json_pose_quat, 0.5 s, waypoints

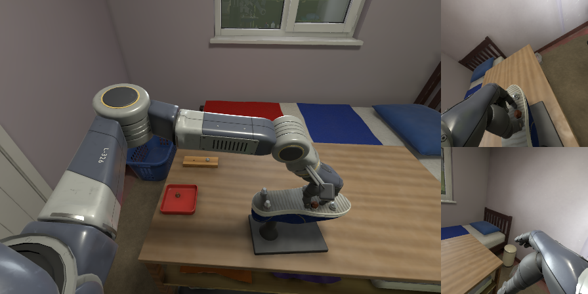R 302 -502 373, 61 8 -79, 60 -70 39, 96, tips 15 -12 123, 21 106 124, 4 106 125, -13 107 122, -28 104 102. L 495 -74 196, 0 0 -100, -56 83 0, 13, tips 15 -27 125, 15 -67 125, 6 -44 74, -10 -40 66, -21 -39 60. Base. Head 22 39. Camera 112 30 636, 72 29 -63, 37 -93 0
{"right": {"position": [0.302, -0.502, 0.373], "rotation": [0.090, 0.867, 0.377, 0.313], "gripper": 0.096, "thumb": [0.015, -0.012, 0.123], "index": [0.021, 0.106, 0.124], "middle": [0.004, 0.106, 0.125], "ring": [-0.013, 0.107, 0.122], "little": [-0.028, 0.104, 0.102]}, "left": {"position": [0.495, -0.074, 0.196], "rotation": [0.000, 0.292, -0.956, 0.000], "gripper": 0.013, "thumb": [0.015, -0.027, 0.125], "index": [0.015, -0.067, 0.125], "middle": [0.006, -0.044, 0.074], "ring": [-0.010, -0.040, 0.066], "little": [-0.021, -0.039, 0.060]}, "base": [0.000, 0.000, 0.000], "head": [0.378, 0.683]}

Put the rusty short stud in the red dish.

{"right": {"position": [0.302, -0.503, 0.373], "rotation": [0.091, 0.867, 0.377, 0.313]}, "left": {"position": [0.495, -0.074, 0.195], "rotation": [0.000, 0.268, -0.963, 0.002], "gripper": 0.006, "thumb": [0.015, -0.033, 0.124], "index": [0.015, -0.063, 0.125], "middle": [0.006, -0.044, 0.075]}}
